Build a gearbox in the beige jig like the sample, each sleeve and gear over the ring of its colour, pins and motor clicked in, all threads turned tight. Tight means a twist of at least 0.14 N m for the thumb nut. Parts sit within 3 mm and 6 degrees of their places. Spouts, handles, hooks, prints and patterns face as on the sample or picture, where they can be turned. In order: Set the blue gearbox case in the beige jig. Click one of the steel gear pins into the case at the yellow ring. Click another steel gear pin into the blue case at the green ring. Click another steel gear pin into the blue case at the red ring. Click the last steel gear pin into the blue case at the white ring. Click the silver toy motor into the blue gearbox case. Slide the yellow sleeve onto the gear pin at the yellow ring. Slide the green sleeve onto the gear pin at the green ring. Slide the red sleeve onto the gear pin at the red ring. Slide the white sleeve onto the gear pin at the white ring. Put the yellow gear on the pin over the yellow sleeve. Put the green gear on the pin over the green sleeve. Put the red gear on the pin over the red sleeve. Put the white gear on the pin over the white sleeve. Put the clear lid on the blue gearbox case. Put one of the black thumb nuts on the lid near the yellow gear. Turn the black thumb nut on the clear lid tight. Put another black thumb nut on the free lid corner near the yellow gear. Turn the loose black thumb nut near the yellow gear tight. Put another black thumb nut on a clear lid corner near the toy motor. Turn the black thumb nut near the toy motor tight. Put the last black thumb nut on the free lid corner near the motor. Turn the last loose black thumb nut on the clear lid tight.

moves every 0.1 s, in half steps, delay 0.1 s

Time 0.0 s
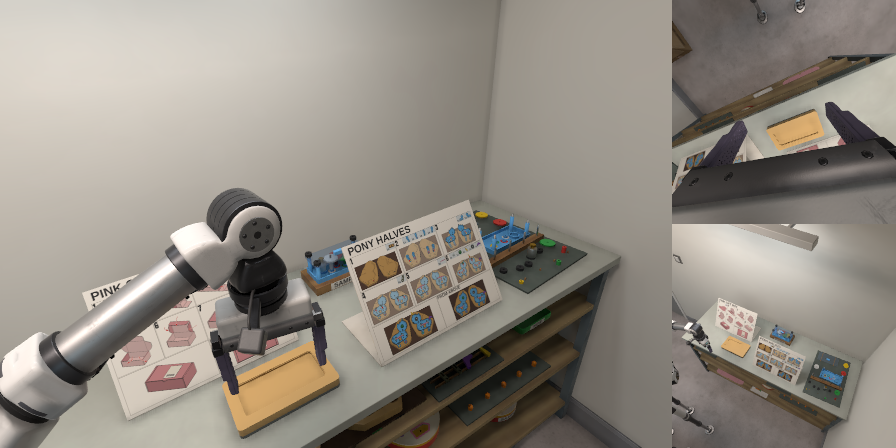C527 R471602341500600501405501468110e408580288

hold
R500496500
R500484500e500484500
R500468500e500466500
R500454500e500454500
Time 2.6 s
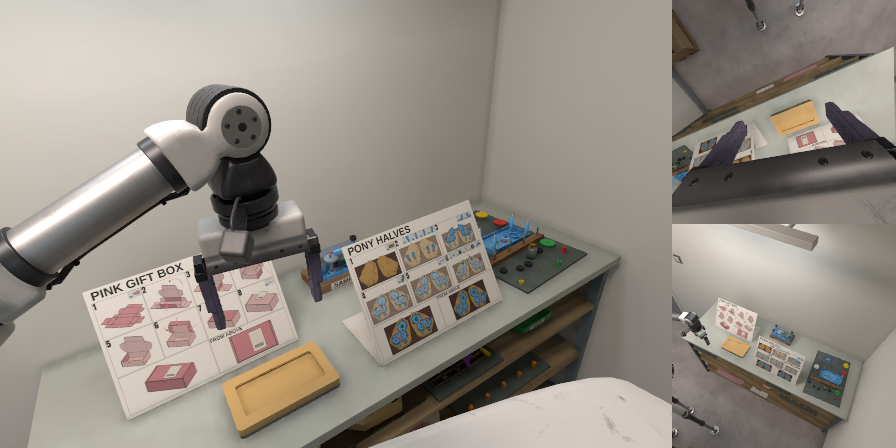C527 R474575344500600501405501467110e411554291

B511481502
B513478503
B514475503
B515472503
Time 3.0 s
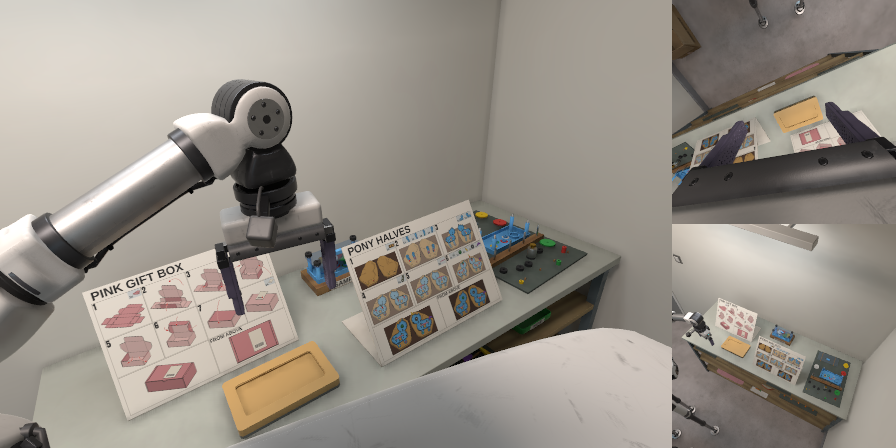C527 R479575351500600501406501467110e417554298

B517470503
B519468504
B520466504
B521464505
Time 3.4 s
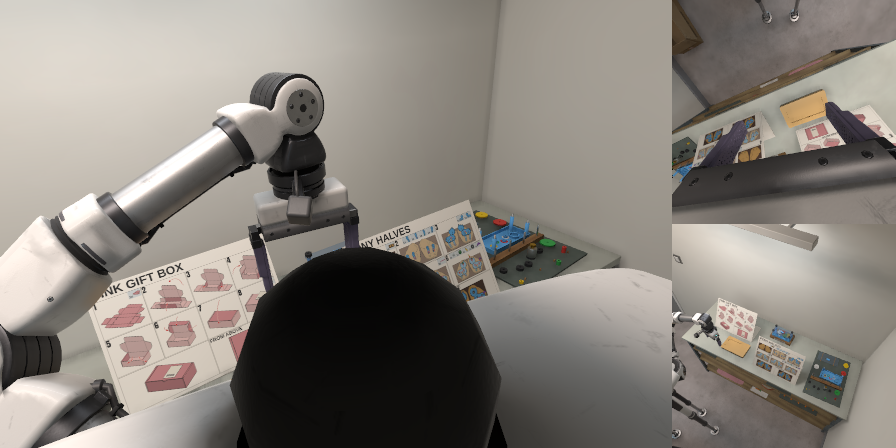C527 R487575362500600501406501466110e426554309

B521462505
B522460505
B524458505
B525457505
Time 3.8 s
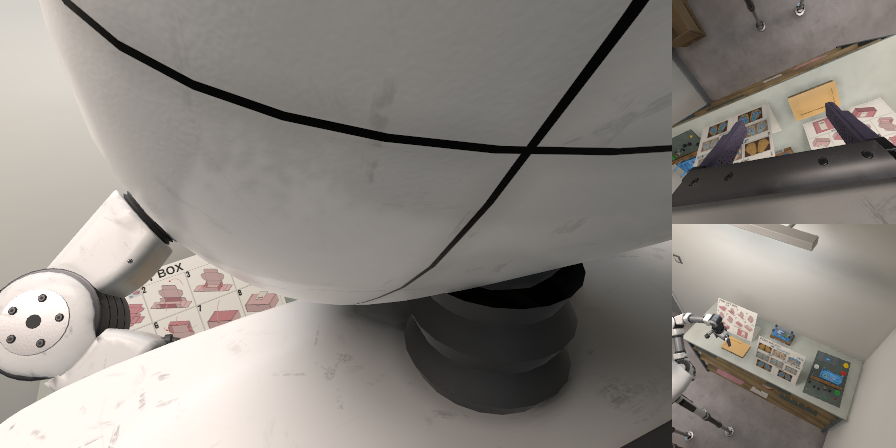C527 R497575375500600501407501464110e437554322

B526456505
B526455505
B526454506
B526453506
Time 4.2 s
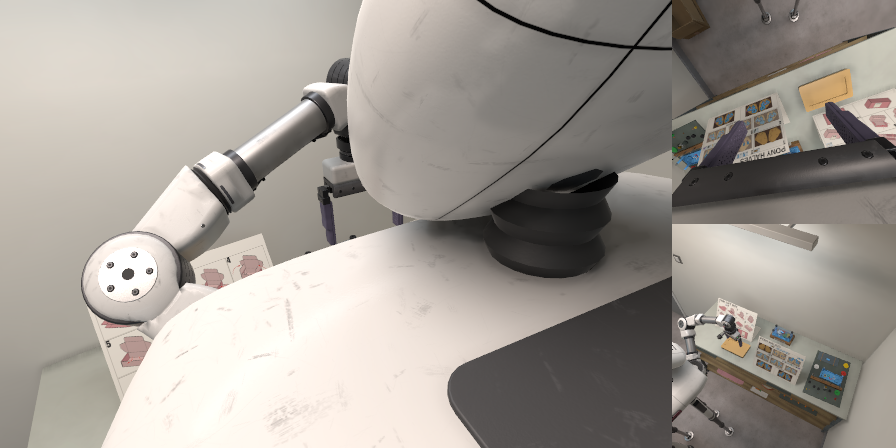C527 R509575391500600501407501463110e450554337

B527453506
B527453506
B527453506
B527452505
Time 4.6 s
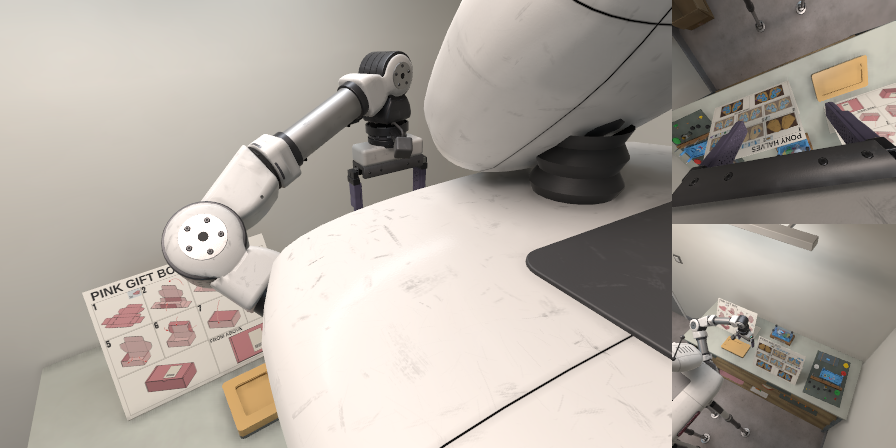C527 R520575408500600501408501461110e462554353

B527453505
B527453506
B527454506
B526455505
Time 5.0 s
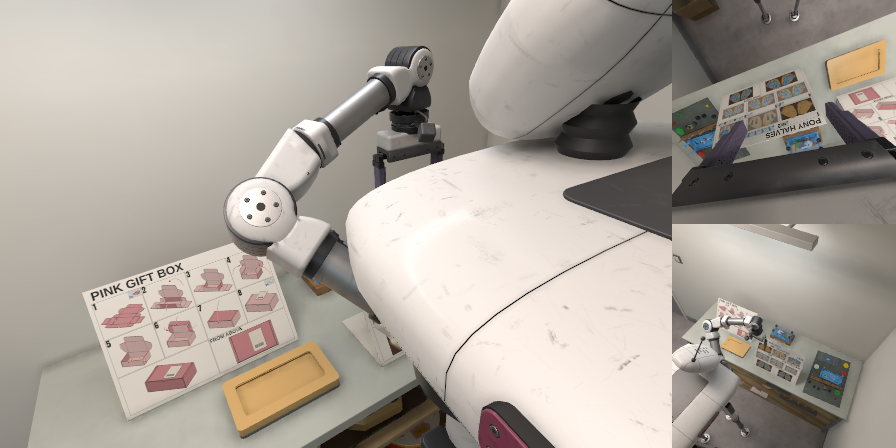C527 R532575426500600501408501460110e475554369

B525457505
B524458505
B523459505
B522461505
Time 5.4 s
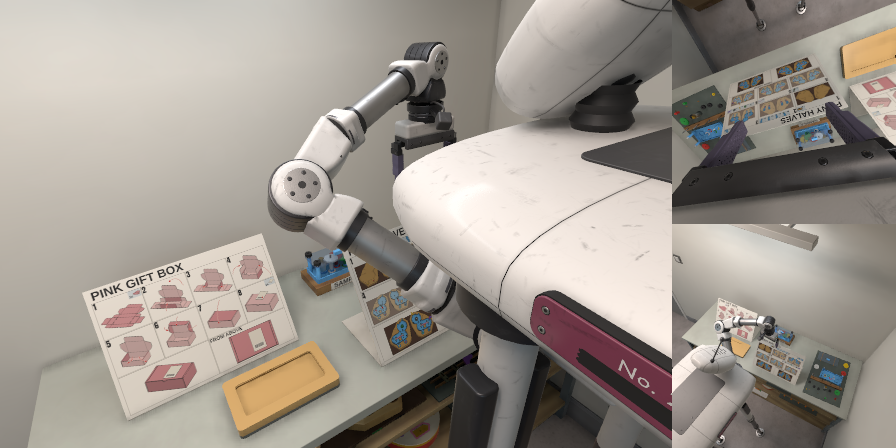C527 R542575442500600501409501459110e486554385

B521463505
B520465504
B519467504
B518469504
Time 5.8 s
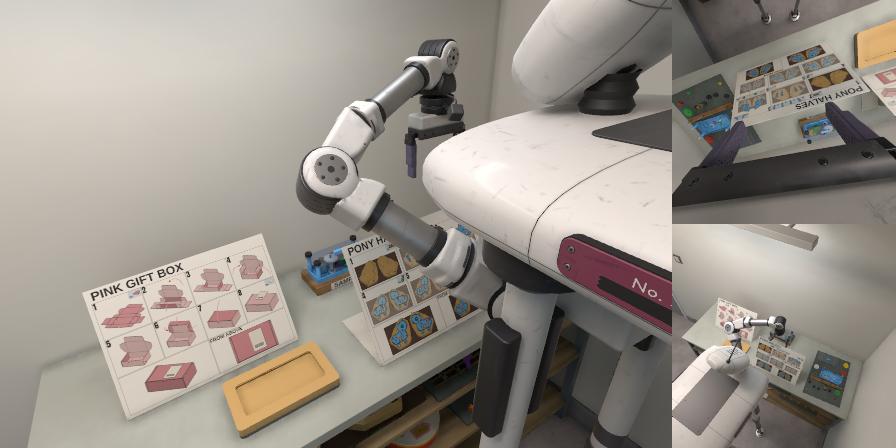C527 R551575455500600501410501457110e495554397

B517471504
B515474503
B513477502
B511479502
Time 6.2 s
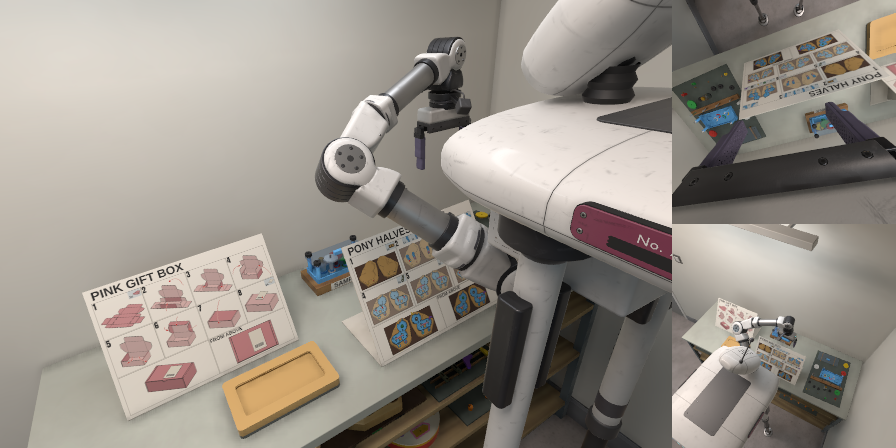C527 R558575466500600501410501456110e502554407

B510482502
B509485502
B507489502
B505491501
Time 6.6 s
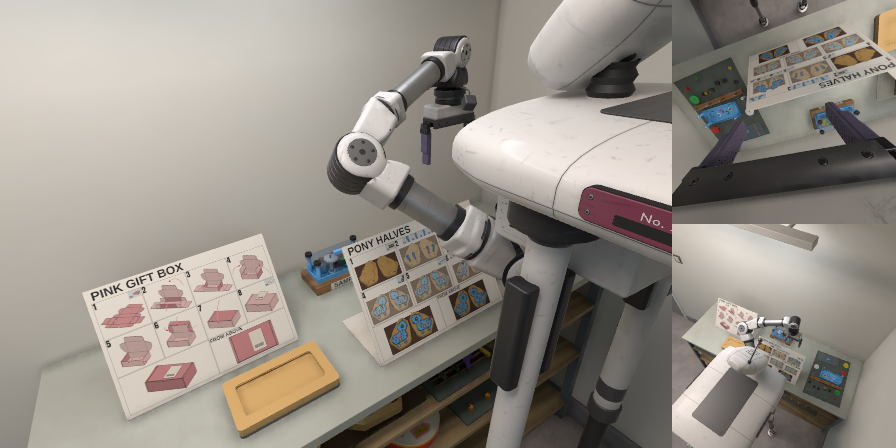C527 R562575473500600501410501456110e506554412

B503494501
hold
hold
hold
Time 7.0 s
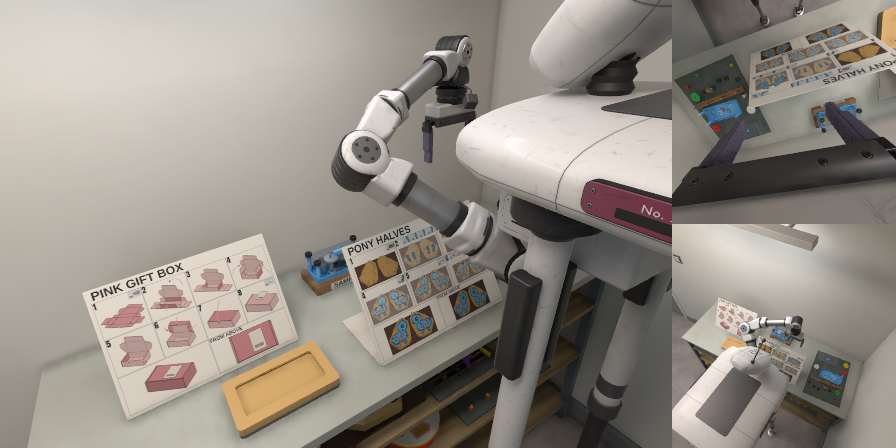C527 R563575474500600501410501456110e507554413

R515514509500492500460
R532532523500482500460
R548550536500472500460e513496540
R557560543500466500500e510522574
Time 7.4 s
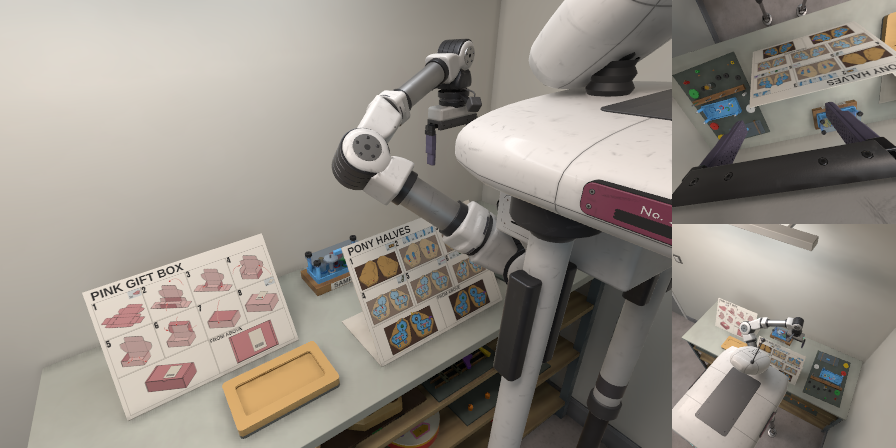C527 R567579477500600501414500448110e508552418

R565566546500462500460e515528585
R567568550500460500460e521528585
R567568550500460500460e525528583
R565568550502462499467e526540587
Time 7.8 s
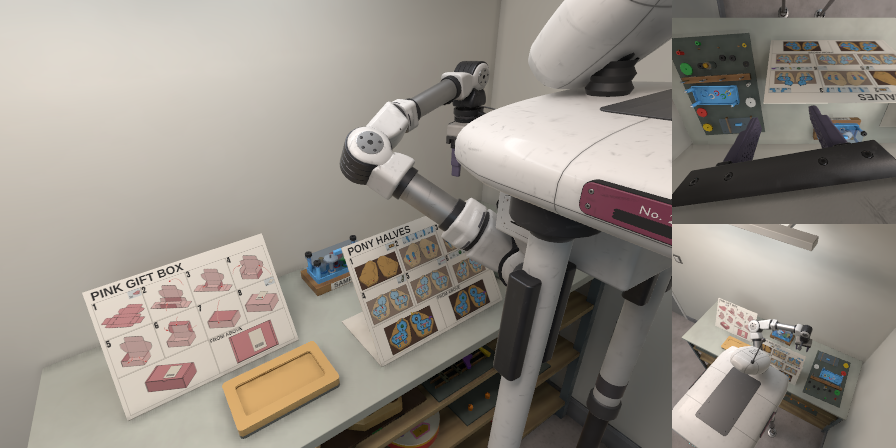C527 R580593487500600500432500427053e512558436

R565568550502462499500e531532578
R562570549502460499500e537520567
R561568552502460499500e538532569
R561568552500460500500e543538571
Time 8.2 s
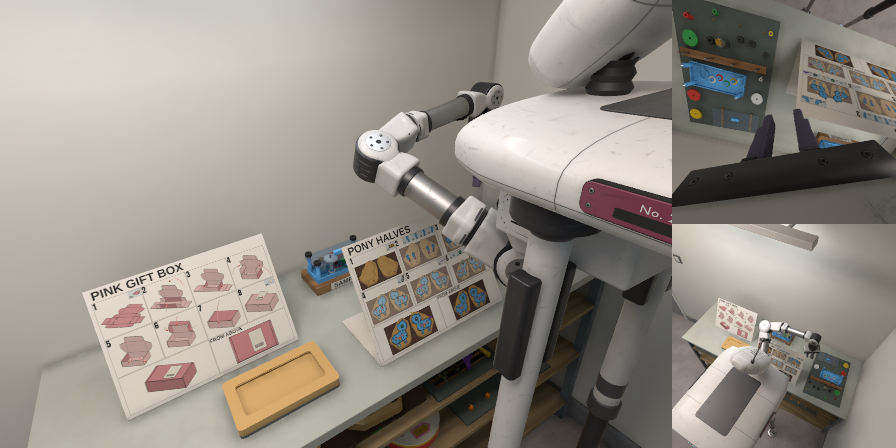C527 R594608498500600500455500411027e520565451

R560570555500460500500
R559570557502460499500
R559568557502460499500
R559568557502460499500
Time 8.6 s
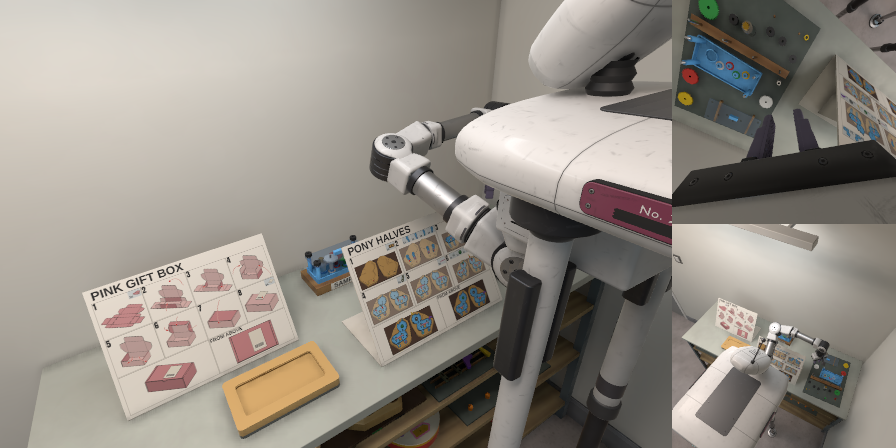C527 R606623509499600500482500402027e531570464

R558568560502462499500
R556566561501462497500
R557564563501460497500
R554562560500462500500
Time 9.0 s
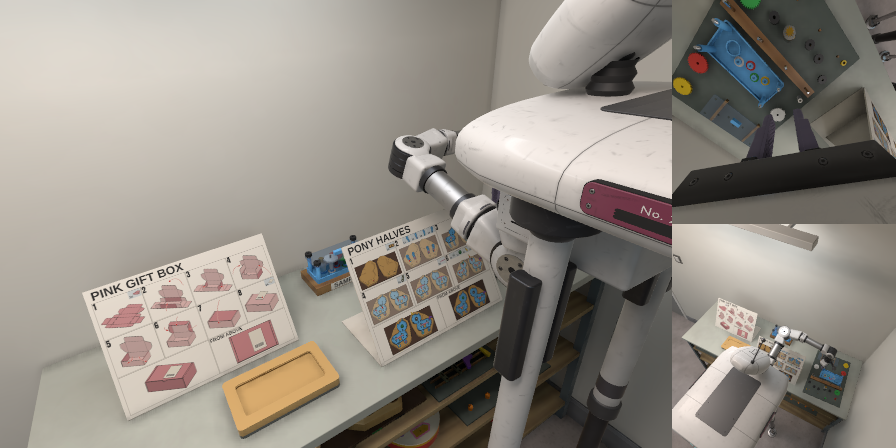C527 R618637521500600500510500401027e544576474

R534540538500476500500
R511514515
hold
hold
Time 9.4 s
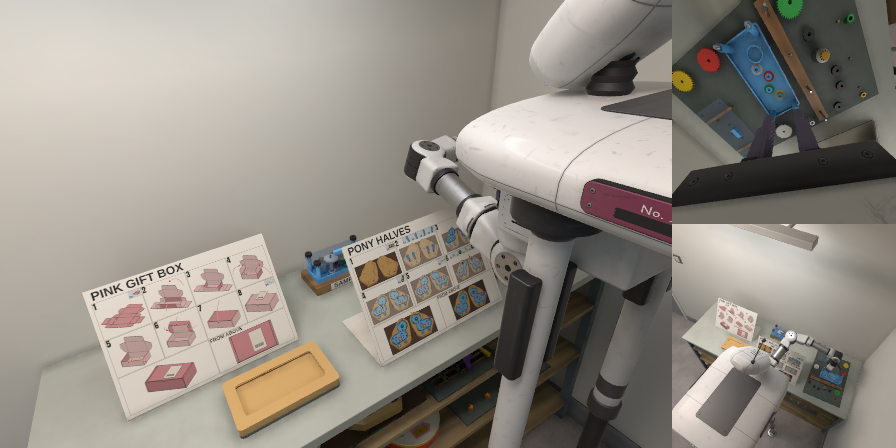C527 R624644528500600499524499403027e550579477

hold
hold
Re503486497
R500500500e512460493
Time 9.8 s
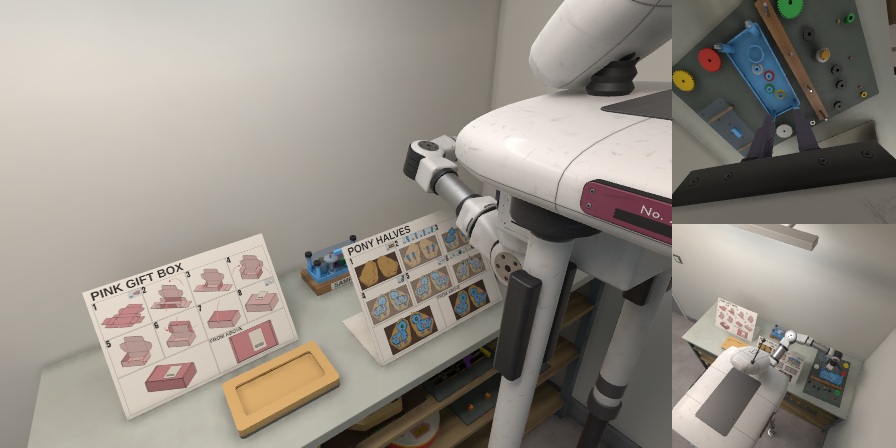C527 R624644528500600500524500403027e550578477

Re519440488
Re523434483
Re527436482
Re532440482
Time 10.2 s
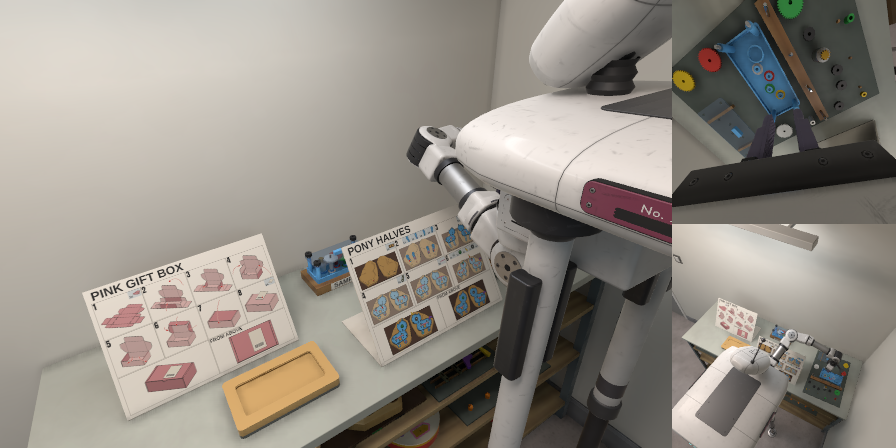C527 R624644528500600500524500403027e554565474

R500500500500498500500e532446482
Re521466489
hold
hold
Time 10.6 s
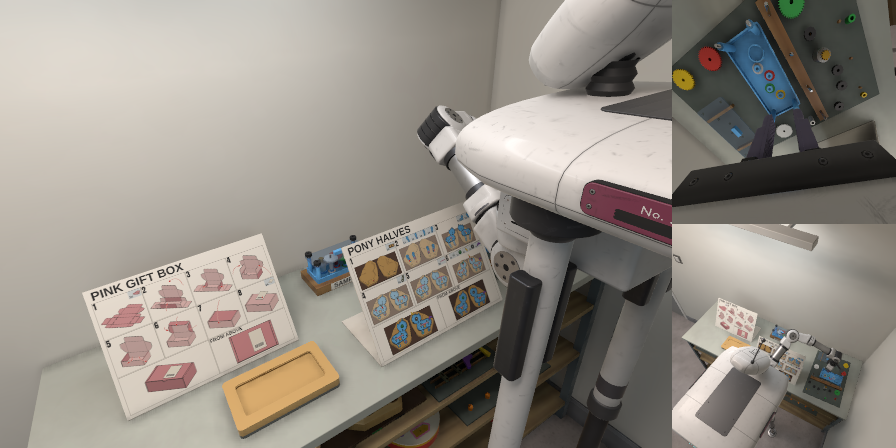C527 R624644528500600500525500403027e559557472

hold
R521530524500486500500e512546528
R542560547500470500500e526592550
R546582552500462500500e532612554
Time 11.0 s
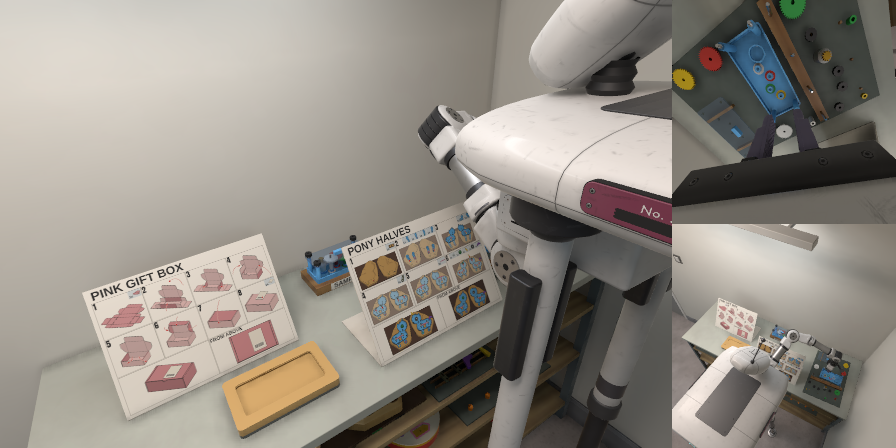C527 R627647531500600500531500405027e561566477

R537582541500464500500e531588537
R520566522502476499500
R508548508
R501528502502496499500
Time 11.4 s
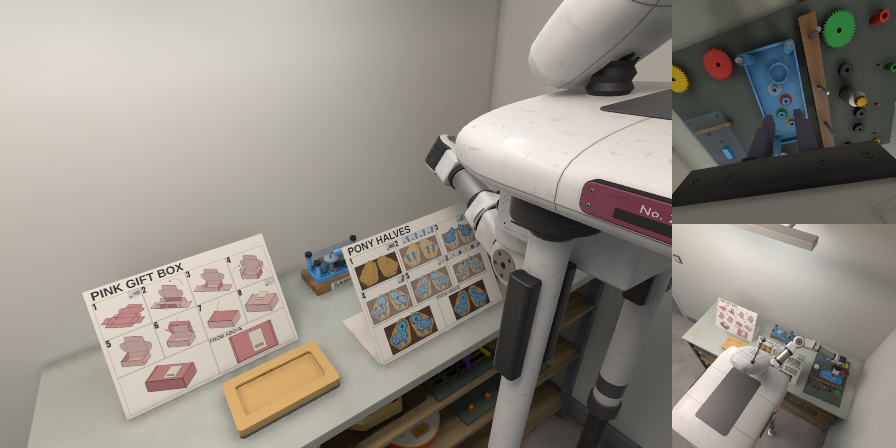C527 R633663538500600500550500413027e566580482

R500512500500498500500
hold
hold
R500500500
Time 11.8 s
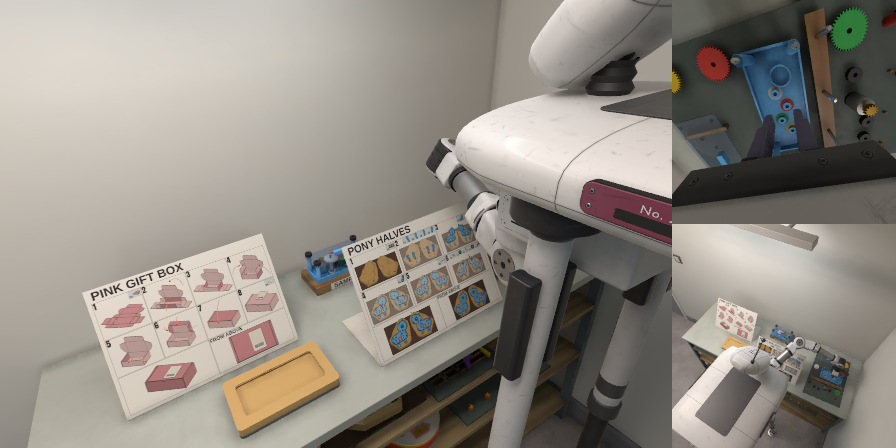C527 R633665538500600500551500414027e566580483

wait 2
R500516496
R499534492503502501500
R497550493
R498554496
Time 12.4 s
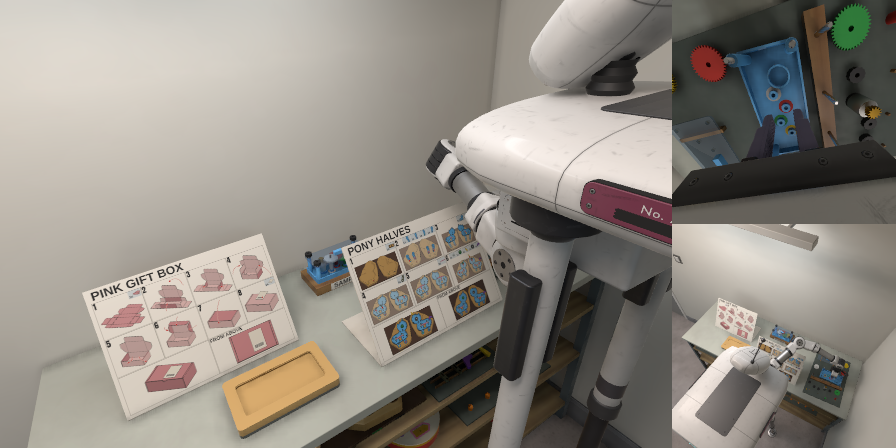C527 R633670537500600501550501413027e566583483

R501546497
R500530500
R500514500
R500506500
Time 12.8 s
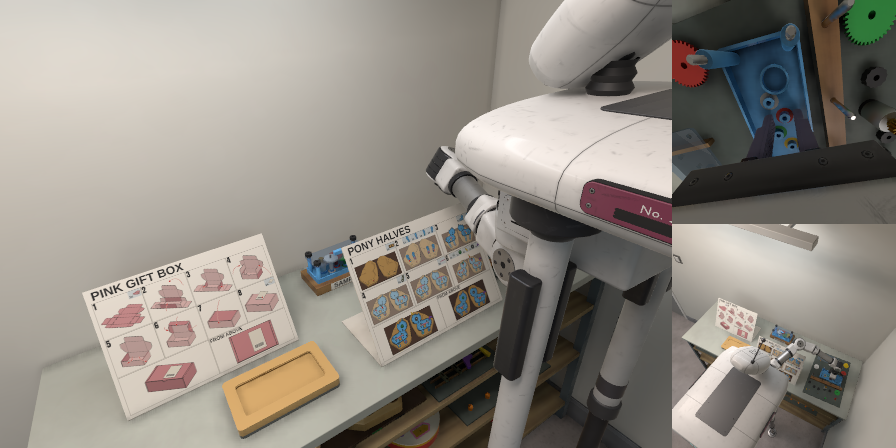C527 R633678537500600501550501413027e567587484

R500500500
R500500500500500500473
hold
hold
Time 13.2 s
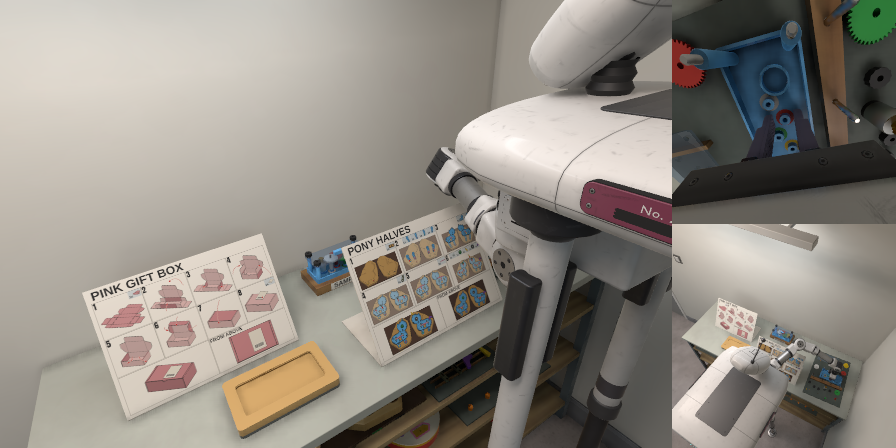C527 R633678537500600501550501413027e567587484

hold
hold
hold
R500496500
R500482500
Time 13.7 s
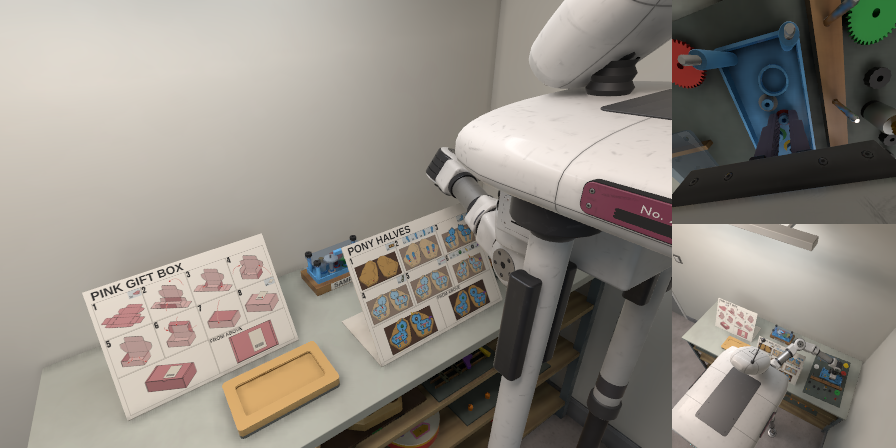C527 R633678537500600501550501413014e567587484

R500462500
R500442500
R499432498
R500434500
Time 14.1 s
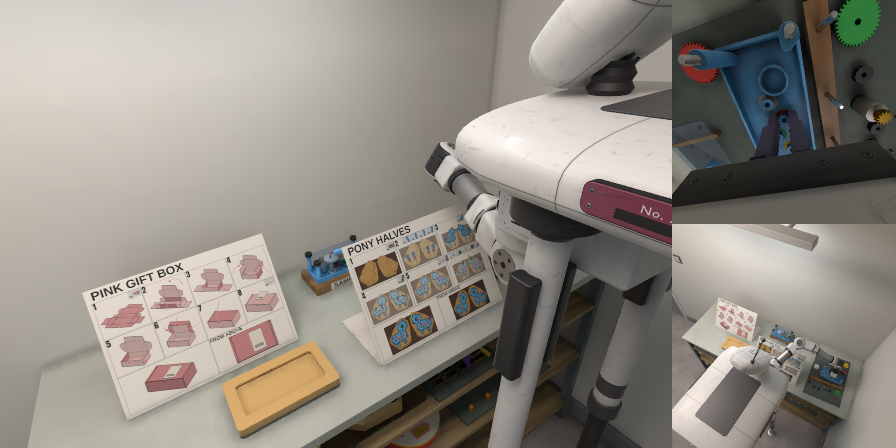C527 R633668536500600501550501413014e565581482

R500450500
R502472499
hold
hold
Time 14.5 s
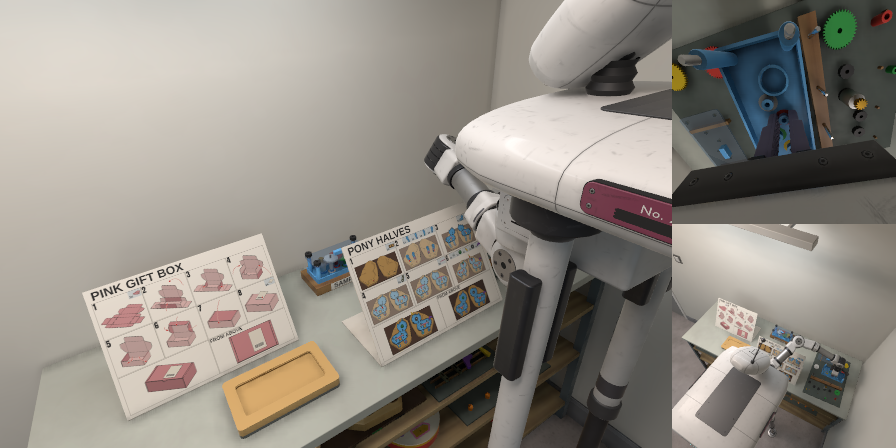C527 R633661536500600501550501413014e565577482

hold
R494478487501492502500
R487454471501482502500
R478426453500472500500e451466477
R472410440497464499500e430492478
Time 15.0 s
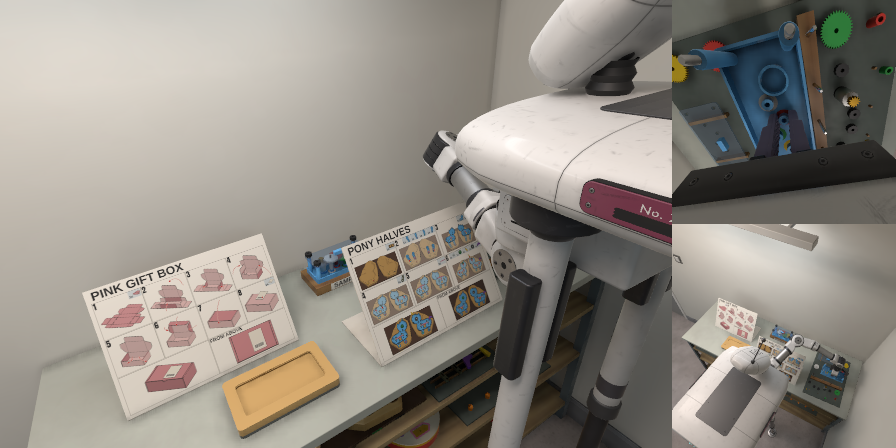C527 R631655533499600502557502418014e560572479

R463400433498460501500e421498473
R459400429498458501500e426492469
R453402426498458501500e426492464
R448404424498458501500e430494463
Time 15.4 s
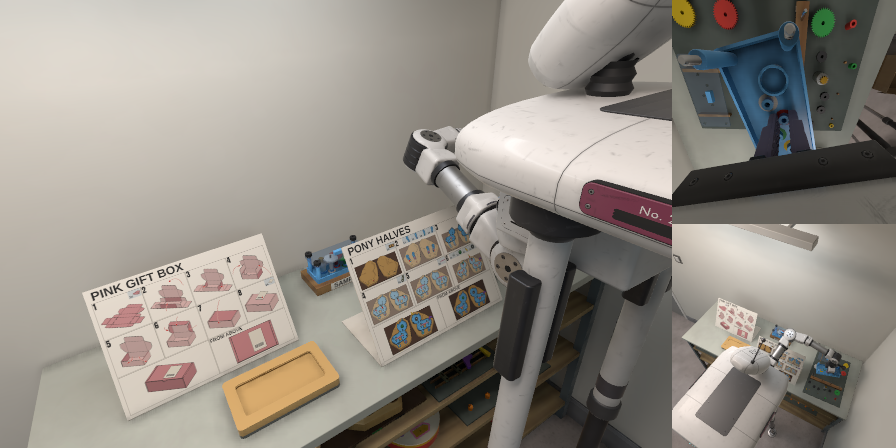C527 R624634519499600501578501438014e544570472

R441410423498458501500e432490457
R435416424498458501500e433474444
R429422421498456501500e433460431
R425428421498456501500e433464424
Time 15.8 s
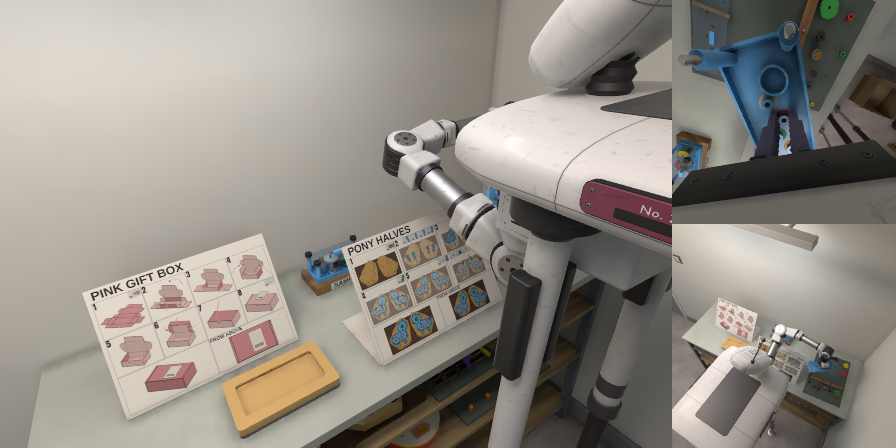C527 R612616503500600501593501464014e529565461

R419434422498458501500e428492429
R412442422498458501500e428500422
R406452423498456501500e428496407
R402458422498456501500e430492393
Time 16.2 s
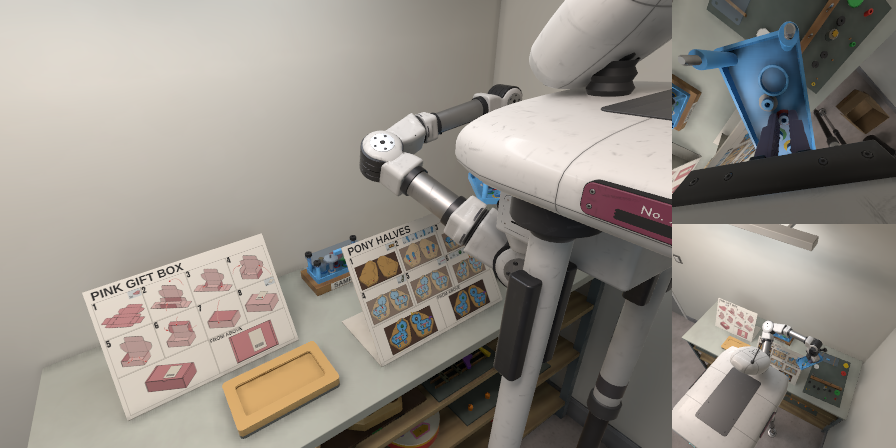C527 R594603487499600501600501494014e514563443

R398466424498458501500
R393476428498458501500e441498367
R389484430498458501500e450504358
R388490431498458501500
